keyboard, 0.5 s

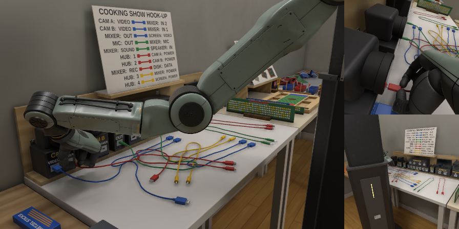R -292 387 784, -29 94 19, 72 8 69, 0, tips 23 43 129, 25 68 132, 8 54 75, -13 52 68. Base. Camera 426, 0 27 96, 100 1 0

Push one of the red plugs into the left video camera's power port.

> a6 r1 w3 i1 q1 j1
